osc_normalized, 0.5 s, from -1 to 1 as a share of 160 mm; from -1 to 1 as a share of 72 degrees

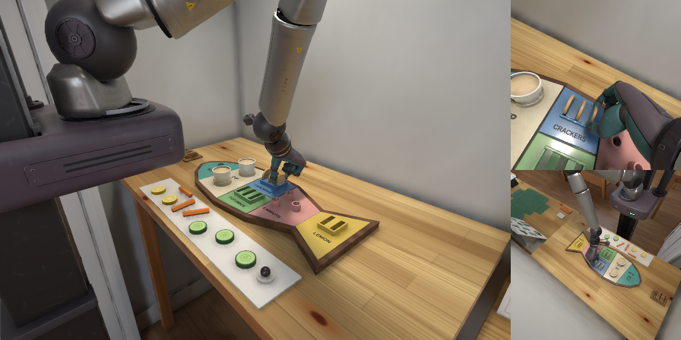R 490 34 53, 0 28 -96, 100 0 0, 19, tips 15 22 124, 15 69 125, 6 44 64, -10 43 56, -22 42 51. Base. Camera -48 -497 413, 58 70 -40, 76 -65 -2

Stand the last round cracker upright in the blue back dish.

[-0.002, 0.003, 0.012, 0.000, 0.000, 0.000, 0.56, 0.003, -0.057, 0.008, -0.006, 0.061, 0.010, 0.000, 0.000, 0.000, 0.000, 0.000, 0.000, 0.000, 0.000, 0.000, 0.000, 0.000, 0.000]
